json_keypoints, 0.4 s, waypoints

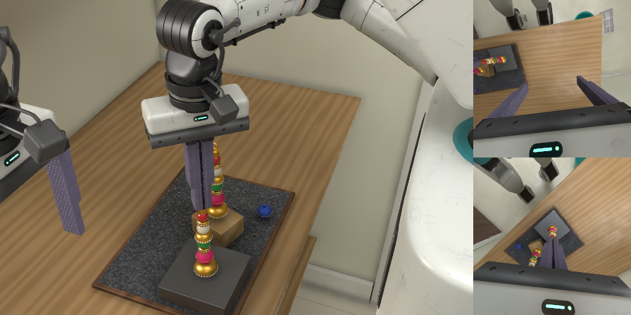R 415 -89 198, 0 0 -100, 74 67 0, 2. L 497 147 267, 0 0 -100, 0 100 0, 128. Base. Camera 147 403 692, 32 -73 -60, -92 -39 -1
{"right": {"points": [415.5, -89.2, 318.2, 407.1, -96.5, 198.2, 423.3, -81.7, 198.2]}, "left": {"points": [497.4, 147.5, 387.0, 497.2, 221.4, 267.0, 497.5, 73.4, 267.1]}, "base": [0.0, 0.0, 0.000]}

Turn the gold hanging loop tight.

{"right": {"points": [415.3, -89.0, 319.2, 403.3, -87.7, 199.2, 427.0, -89.9, 199.2]}, "left": {"points": [497.2, 147.5, 387.2, 497.0, 221.4, 267.2, 497.3, 73.4, 267.2]}, "base": [-0.1, -0.1, 0.000]}
